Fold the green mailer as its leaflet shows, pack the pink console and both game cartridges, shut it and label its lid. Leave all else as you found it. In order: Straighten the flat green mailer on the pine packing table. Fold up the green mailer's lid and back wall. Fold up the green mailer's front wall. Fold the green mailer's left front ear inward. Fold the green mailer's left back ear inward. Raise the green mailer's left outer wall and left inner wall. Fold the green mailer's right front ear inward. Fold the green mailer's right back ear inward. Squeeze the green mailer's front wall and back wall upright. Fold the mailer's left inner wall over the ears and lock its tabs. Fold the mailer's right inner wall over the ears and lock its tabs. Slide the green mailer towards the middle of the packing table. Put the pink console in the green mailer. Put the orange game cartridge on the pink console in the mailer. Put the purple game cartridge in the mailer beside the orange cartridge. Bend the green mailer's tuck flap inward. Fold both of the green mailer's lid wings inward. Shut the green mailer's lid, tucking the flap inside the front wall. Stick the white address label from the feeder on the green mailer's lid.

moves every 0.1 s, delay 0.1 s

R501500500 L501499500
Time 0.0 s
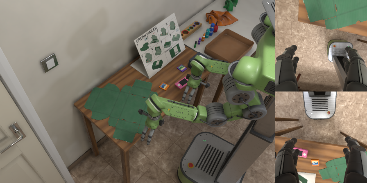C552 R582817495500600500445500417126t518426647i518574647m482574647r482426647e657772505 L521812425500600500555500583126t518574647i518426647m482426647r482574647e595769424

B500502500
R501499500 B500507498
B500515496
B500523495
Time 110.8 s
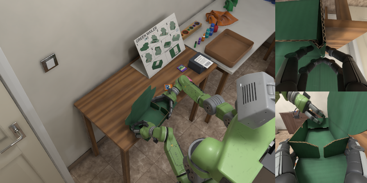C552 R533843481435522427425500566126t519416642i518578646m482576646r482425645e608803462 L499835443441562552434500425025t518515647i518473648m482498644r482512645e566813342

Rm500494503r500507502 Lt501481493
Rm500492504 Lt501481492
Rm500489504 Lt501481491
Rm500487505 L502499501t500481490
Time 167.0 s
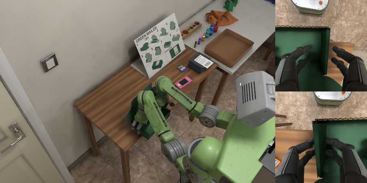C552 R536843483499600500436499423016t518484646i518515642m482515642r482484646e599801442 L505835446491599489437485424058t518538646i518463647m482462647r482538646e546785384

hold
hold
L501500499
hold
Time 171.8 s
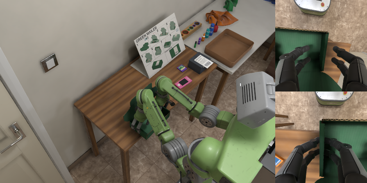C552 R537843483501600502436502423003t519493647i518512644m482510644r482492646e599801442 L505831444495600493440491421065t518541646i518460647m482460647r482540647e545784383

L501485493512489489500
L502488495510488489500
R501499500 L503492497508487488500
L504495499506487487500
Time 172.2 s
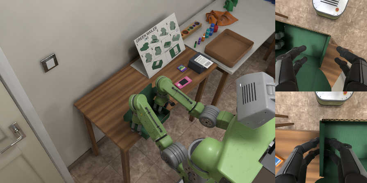C552 R537843483501600502436502423003t519493647i518512644m482510644r482492646e599801442 L506825443510599510455513412081t518549646i518452647m482452647r482549646e544782376

Ri500469482 L504497500505487487500
L505498501505486487500
L505498501504486487500
L505497501504487487500
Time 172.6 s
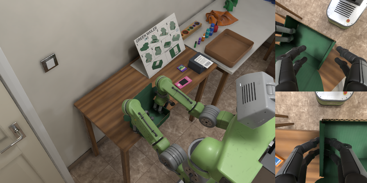C552 R537843483501600502436502423003t519493647i518512644m482510644r482492646e599801442 L508824443526594521478527406081t518549646i518451647m482451647r482549646e542782374

L505497500505487488500
L505498500505486488500
L505498501505486487500
L505497501505487487500
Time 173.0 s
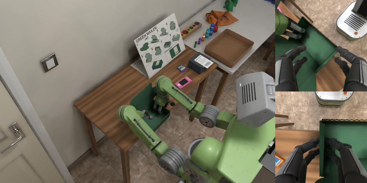C552 R537843483501600502436502423003t519493647i518512644m482510644r482492646e599801442 L510823444537587534503535406081t518549646i518451647m482451647r482549646e541784371

L505498501505487487500
L506498502504487487500
L507499503503488486500
L508501506502489484500
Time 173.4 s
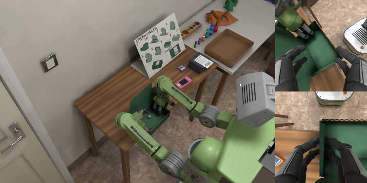C552 R537843483501600502436502423003t519493647i518512644m482510644r482492646e599801442 L513822446545576547528538412081t518549646i518451647m482451647r482549646e542786367

L508502510502491483500
L509503512502492483500
L509503512501492483500
L509503511501492483500
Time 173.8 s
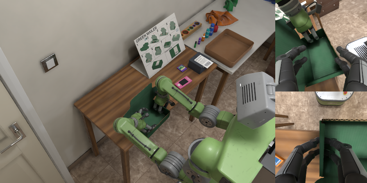C552 R537843483501600502436502423003t519493647i518512644m482510644r482492646e599801442 L516823450555562555548530418081t518549646i518451647m482451647r482549646e542788367

L510502511501492483500
L510503511501491483500
Rt499525486i501468482 L510503511501491483500
L510504511501492483500
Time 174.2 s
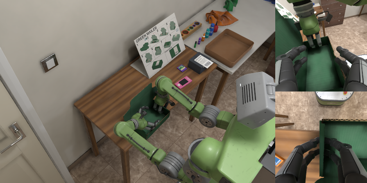C552 R537843483501600502436502423003t519493647i518512644m482510644r482492646e599801442 L520823456562547563564517425081t518549646i518451647m482451647r482549646e541789367

L510504513502492483500
Ri501468480m501470483 L513505526502494485500
L516507538501496488500
L517505536
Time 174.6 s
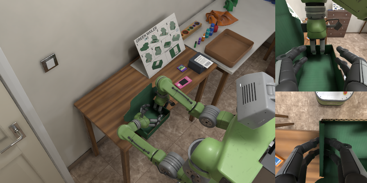C552 R537843483501600502436502423003t518493648i518511644m482510644r482492646e599801442 L525825465565530570573502432081t518549646i518451647m482451647r482549646e541793369

Ri501469482r501530482 L517504526500499498500
L517502519
L517501517
L517501517
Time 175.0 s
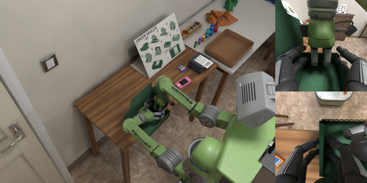C552 R537843483501600502436502423003t518493648i518511644m482510644r482491646e599801442 L532827476565528571574499432081t518549646i518451647m482451647r482549646e541794375

L515501517
L510503510
R500499499499500501500i501468481m501471484r501532481 L504505503
L502508499m500499500
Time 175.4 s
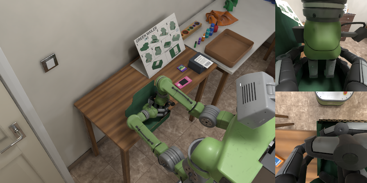C552 R537843483501600502436502423002t518492648i518511644m482509643r482490647e599801442 L536828482565528571574499433081t518549646i518451647m482452647r482549646e542795377

Rt500526485m501473485r501533479 L501511499
L501514499m500498500
L502517499m500497500r500498501
L502519498m500496500
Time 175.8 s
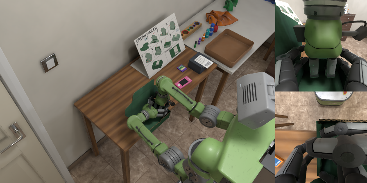C552 R537843483501600501436502423003t518492648i518511644m482509644r482490647e599801442 L536829482564527572574500433081t518549646i518451647m482454647r482551646e542795378

L503521498m500495500r500496501
L503522498m500494499
Lm500493499r500494501
Lm500492499
